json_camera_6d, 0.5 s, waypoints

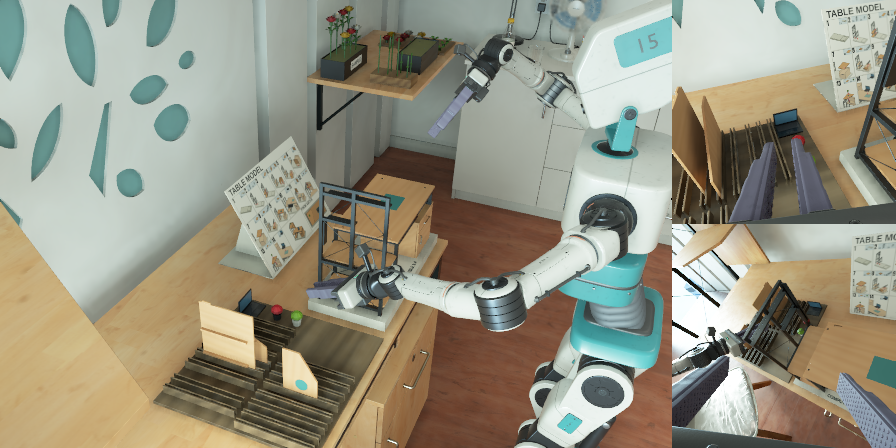R 265 -250 1837, -62 78 -3, -2 3 100, 128. L -50 162 1735, -70 13 70, 58 -46 67, 19. Base. Camera 1248, 2 -85 -52
{"right": {"position": [0.265, -0.250, 1.837], "rotation": [-0.782, -0.623, 0.001, -0.020, 0.027, 0.999], "gripper": 0.128}, "left": {"position": [-0.050, 0.162, 1.735], "rotation": [-0.406, -0.880, -0.246, 0.583, -0.456, 0.672], "gripper": 0.019}, "base": [0.000, 0.000, 0.000]}

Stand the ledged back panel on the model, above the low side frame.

{"right": {"position": [0.266, -0.251, 1.836], "rotation": [-0.782, -0.623, 0.000, -0.021, 0.027, 0.999], "gripper": 0.128}, "left": {"position": [-0.063, 0.163, 1.732], "rotation": [-0.388, -0.896, -0.216, 0.583, -0.420, 0.696], "gripper": 0.019}, "base": [0.000, 0.000, 0.000]}
